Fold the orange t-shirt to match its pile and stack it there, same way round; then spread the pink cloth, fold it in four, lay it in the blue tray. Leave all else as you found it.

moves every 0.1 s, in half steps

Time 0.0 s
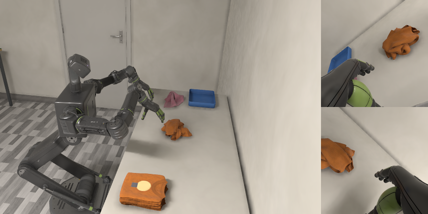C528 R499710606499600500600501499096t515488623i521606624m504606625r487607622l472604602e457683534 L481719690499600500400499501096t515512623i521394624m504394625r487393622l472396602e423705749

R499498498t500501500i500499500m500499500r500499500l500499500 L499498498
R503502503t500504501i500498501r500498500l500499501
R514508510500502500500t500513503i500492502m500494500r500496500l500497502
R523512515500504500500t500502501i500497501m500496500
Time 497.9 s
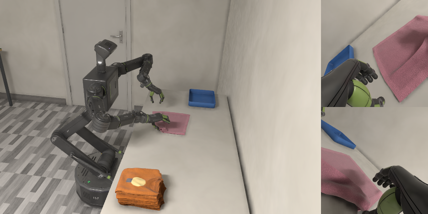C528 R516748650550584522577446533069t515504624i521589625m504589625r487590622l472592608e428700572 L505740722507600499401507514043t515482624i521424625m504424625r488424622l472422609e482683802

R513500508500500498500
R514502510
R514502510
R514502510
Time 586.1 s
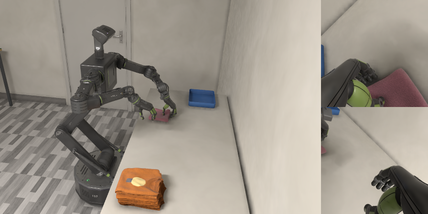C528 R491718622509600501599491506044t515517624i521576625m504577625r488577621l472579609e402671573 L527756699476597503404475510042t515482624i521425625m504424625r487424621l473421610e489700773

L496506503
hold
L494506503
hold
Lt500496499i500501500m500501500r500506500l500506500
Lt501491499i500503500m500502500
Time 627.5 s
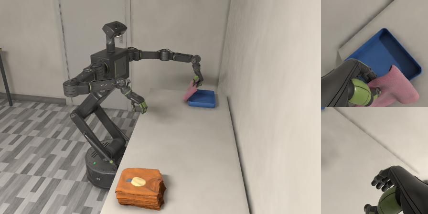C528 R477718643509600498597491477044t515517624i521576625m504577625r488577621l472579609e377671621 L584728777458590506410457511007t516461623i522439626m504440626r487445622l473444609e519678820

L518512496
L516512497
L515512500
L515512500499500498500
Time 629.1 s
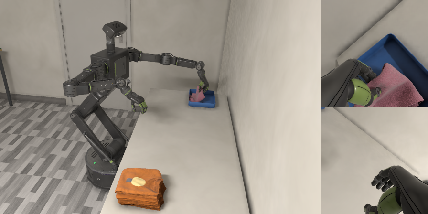C528 R477718643509600498597491477044t515517624i521576625m504577625r488577621l472579609e377671621 L597739775464593505407464512006t516461623i522439626m504439626r487445622l473444609e521681804

L506508499
L503502501499500498500
L500498500
hold
hold
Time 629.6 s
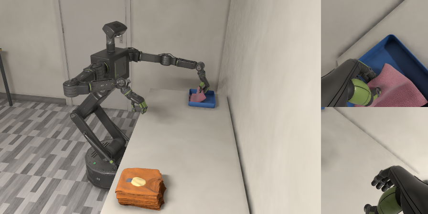C528 R477718643509600498597491477044t515517624i521576625m504577625r488577621l472579609e377671621 L598741774466594505407466512006t516461623i522439626m504439626r487445622l473444609e521682803

L500500500499500498500
L502502499498500496500
L504502500499500494500
L507502501499500492500
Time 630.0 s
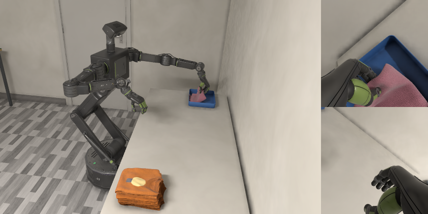C528 R477718643509600498597491477044t515517624i521576625m504577625r488577621l472579609e377671621 L599741774468595504406468512006t516461623i522439626m504439626r487445622l473444609e521683804

L509502500499500492500
L508504499499500492500
L508504499499500492500
L509504500499500492500
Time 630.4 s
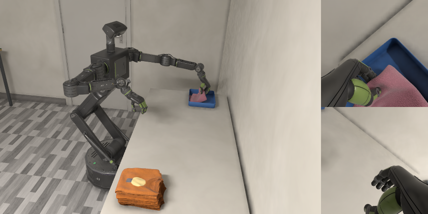C528 R477718643509600498597491477044t515517624i521576625m504577625r488577621l472579609e377671621 L602743774474597504404474513006t516460623i522439626m504439626r487445622l473444609e521684805

L509504500499500492500
L510504498499500492500
L511502500498500490500
L511502500498500490500
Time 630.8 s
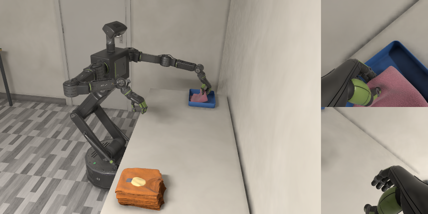C528 R477718643509600498597491477044t515517624i521576625m504577625r488577621l472579609e377671621 L605744773481598502403481513006t516460623i522439626m504439626r487445622l473444609e521685805

L511504500498498490500
L510504498498498490500
L511502500500500491500
L512502501500500491500
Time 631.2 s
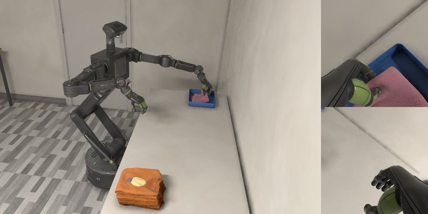C528 R477718643509600498597491477044t515517624i521576625m504577625r488577621l472579609e377671621 L608745773487599502402487513006t516460623i522439626m504439626r487445622l473444609e520686806

L511502500499500492500
L509502500499500492500
L506504499499500492500
L505506502
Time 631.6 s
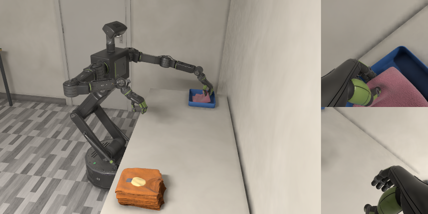C528 R477718643509600498597491477044t515517624i521576625m504577625r488577621l472579609e377671621 L611747772493600501401493513006t516460623i522439626m504439626r487445622l473444609e520688806

L503506503499500498500
L502504499498500496500
L500502500
hold
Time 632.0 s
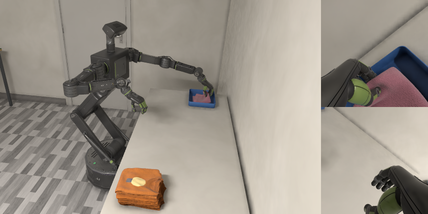C528 R477718643509600498597491477044t515517624i521576625m504577625r488577621l472579609e377671621 L612748772495600500401495513006t516460623i522439626m504439626r487445622l473444609e520688805

hold
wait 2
L500496500t501484494i499513496m500507497
L502496499501500497500t501486495i499512496
L502496499500500496500t500491497i499510497m500505498r500499500l500498500
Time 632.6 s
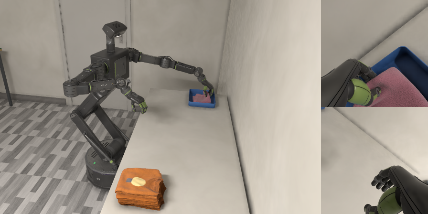C528 R477718643509600498597491477044t515517624i521576625m504577625r488577621l472579609e377671621 L612748772496600500401496513006t516460623i522438626m504439626r487445622l473444609e520688805

L501496502t499502500i499503498m501501499r500494500l499493500
L502496504500500496500t499509501i499499499m501498499r500491500l500494500
L503496501t499511501i499497499m500497499r500492500l500493500
L500498500498500496500t500512501i500494500m500494499r500493500l500492500
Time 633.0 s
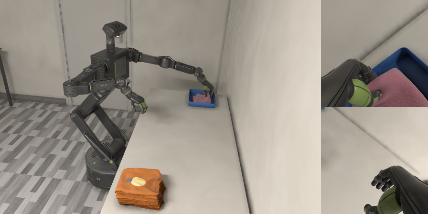C528 R477718643509600498597491477044t515517624i521576625m504577625r488577621l472579609e377671621 L613748773498600501401498513016t515468624i521437625m504437625r487437622l473437609e520689805

L500496500498502496500i500495500m500495500r500495500l500493500
L501496502t500506500i500495500m500495500r500494500l500493500
L503496501501500497500t500504500i500495500m500495500r500495500l500494500
L502496499500500496500t500503500m500496500r500496500
